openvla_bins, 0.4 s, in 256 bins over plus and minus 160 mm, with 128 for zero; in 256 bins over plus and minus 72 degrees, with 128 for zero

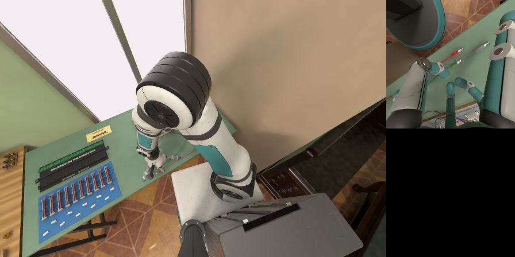R -194 207 785, 0 52 85, -55 -71 44, 17, tips 0 -16 133, 113 -37 129, 10 13 132, -10 14 133, -112 -36 130. Base. Camera 832, 0 -53 -85

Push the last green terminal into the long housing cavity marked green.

122 147 156 124 136 125 27 128 128 128 128 128 128 128 128 128 128 128 128 128 128 128 128 128 128
